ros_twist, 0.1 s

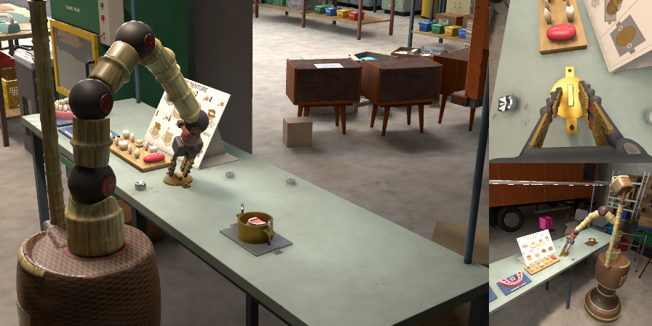R 453 415 899, -1 58 -81, 100 2 -1, 36. Base. Camera -428 -1745 1786, 44 83 -35, 88 -47 0

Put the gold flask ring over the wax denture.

twist: {linear: {x: -0.003, y: 0.001, z: -0.004}, angular: {x: 0.00, y: 0.00, z: 0.00}}
gripper: {position: 0.000}
cmd_vel: {linear: {x: 0.000, y: 0.000}, angular: {z: 0.00}}
